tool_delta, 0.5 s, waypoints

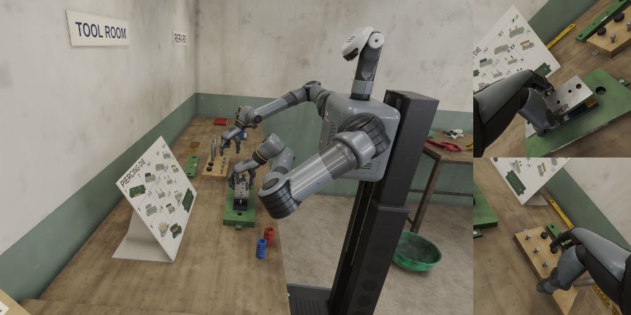R -6 522 1342, 1 100 0, -92 1 -39, 53, tips 17 0 123, 28 94 125, 6 44 75, -13 40 67. L 55 538 1011, 0 100 1, 100 0 -3, 49, tips 18 -14 124, 27 -79 125, 6 -79 125, -14 -43 56. Base. Camera 633, 2 38 92, 100 -6 0

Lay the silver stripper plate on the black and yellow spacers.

R501499499500500500499t500500500i500500500m500501499r500500500 L499500504500496502485t505455485i498524495m500524492r500500500 B500500500
